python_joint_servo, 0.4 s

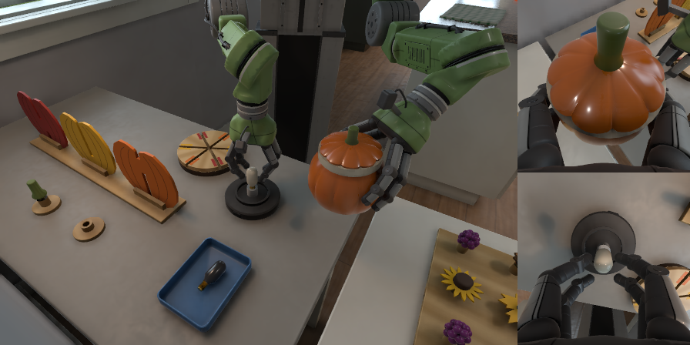R joints -17 -22 45 75 139 121 -105, 408 -96 80, -1 0 -100, -15 -99 0, 31, tips 18 -23 147, 18 23 146, -18 23 147, -18 -23 147. L joints 8 -16 38 81 75 -106 55, 510 90 172, 29 -63 -72, -90 -43 0, 121, tips 19 69 148, 18 -68 147, -18 -67 147, -18 68 147. Torso joints 800. Base. Camera 923 -36 528, -75 -7 -66, -9 100 0
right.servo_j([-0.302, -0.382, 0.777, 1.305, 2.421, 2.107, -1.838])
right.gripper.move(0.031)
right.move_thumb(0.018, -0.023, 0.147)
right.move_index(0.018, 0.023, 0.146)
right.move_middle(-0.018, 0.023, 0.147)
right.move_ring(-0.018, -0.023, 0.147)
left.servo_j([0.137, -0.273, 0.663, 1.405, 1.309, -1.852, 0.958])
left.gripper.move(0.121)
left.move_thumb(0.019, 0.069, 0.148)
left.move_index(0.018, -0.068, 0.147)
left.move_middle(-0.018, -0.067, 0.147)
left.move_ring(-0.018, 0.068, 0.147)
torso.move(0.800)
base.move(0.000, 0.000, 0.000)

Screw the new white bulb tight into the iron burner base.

right.servo_j([-0.303, -0.387, 0.775, 1.316, 2.424, 2.104, -1.809])
right.gripper.move(0.007)
right.move_thumb(0.018, -0.012, 0.144)
right.move_index(0.018, 0.011, 0.143)
right.move_middle(-0.018, 0.010, 0.143)
right.move_ring(-0.018, -0.009, 0.143)
left.servo_j([0.139, -0.276, 0.665, 1.409, 1.313, -1.855, 0.960])
left.gripper.move(0.106)
left.move_thumb(0.016, 0.051, 0.151)
left.move_index(0.022, -0.020, 0.149)
left.move_middle(-0.013, -0.031, 0.150)
left.move_ring(-0.015, 0.017, 0.148)
